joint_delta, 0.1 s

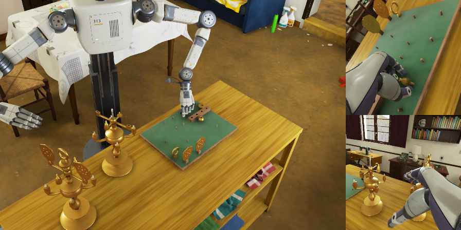R joints 32 63 -14 69 130 -76 -40, 550 -425 1178, 2 69 -72, 79 44 44, 96, tips 15 -12 123, 21 106 124, 4 106 125, -13 107 122, -28 104 102. L joints 52 76 -109 112 -7 -26 88, 384 340 849, 0 0 -100, -96 27 -1, 17, tips 15 -24 125, 15 -69 126, 7 -44 74, -10 -40 66, -21 -39 59. Torso joints 844. Base. Camera 1721 -324 2156, -68 31 -66, 38 93 4

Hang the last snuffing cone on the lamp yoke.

L501500500501501500499493t500493500i500506500m500500500r500500499l499500499 B500500500
